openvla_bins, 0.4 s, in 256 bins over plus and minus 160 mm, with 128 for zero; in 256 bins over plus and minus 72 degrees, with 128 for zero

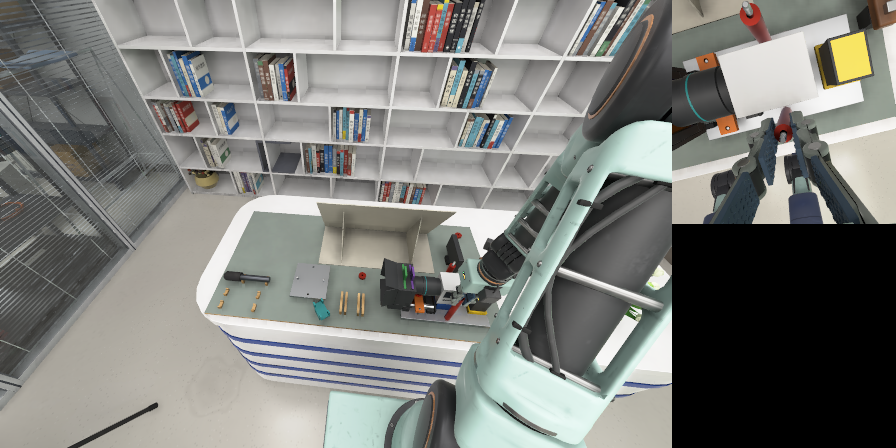R 341 205 695, 3 57 82, 99 7 -8, 17. Base. Camera 787, 0 -70 -72

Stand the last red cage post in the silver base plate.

128 128 128 128 127 129 52 128 128 128
